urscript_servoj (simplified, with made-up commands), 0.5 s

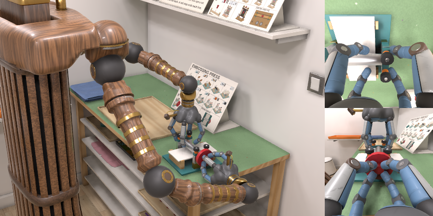R joints 99 47 -104 78 139 -88 26, 496 -380 74, 19 98 0, 70 -13 -71, 20, tips 0 -19 178, 19 0 178, 0 21 178, -21 0 178. L joints 2 75 -97 94 74 -84 38, 532 -195 90, 0 1 -100, -56 83 0, 72, tips 0 47 179, 45 0 179, 0 -45 179, -46 2 179. Torso joints 370. Base. Camera -671 -1503 1030, 57 71 -40, 78 -62 1
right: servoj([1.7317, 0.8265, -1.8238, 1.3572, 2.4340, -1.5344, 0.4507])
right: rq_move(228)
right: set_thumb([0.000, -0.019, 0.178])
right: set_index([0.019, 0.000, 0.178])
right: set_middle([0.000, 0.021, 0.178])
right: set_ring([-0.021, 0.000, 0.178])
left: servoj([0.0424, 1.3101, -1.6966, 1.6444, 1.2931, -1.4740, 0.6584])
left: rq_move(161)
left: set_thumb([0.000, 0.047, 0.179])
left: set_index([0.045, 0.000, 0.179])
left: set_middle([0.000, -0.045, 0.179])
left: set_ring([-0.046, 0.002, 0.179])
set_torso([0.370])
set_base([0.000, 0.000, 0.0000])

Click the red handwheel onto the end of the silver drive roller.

right: servoj([1.7318, 0.8172, -1.8332, 1.3815, 2.4254, -1.5109, 0.4607])
right: rq_move(248)
right: set_thumb([-0.002, -0.008, 0.172])
right: set_index([0.002, 0.000, 0.169])
right: set_middle([-0.001, 0.003, 0.169])
right: set_ring([-0.003, 0.000, 0.169])
left: servoj([0.0412, 1.3075, -1.6933, 1.6457, 1.2924, -1.4702, 0.6670])
left: rq_move(182)
left: set_thumb([0.000, 0.041, 0.177])
left: set_index([0.045, 0.001, 0.179])
left: set_ring([-0.042, -0.004, 0.178])
set_base([0.000, 0.000, 0.0007])
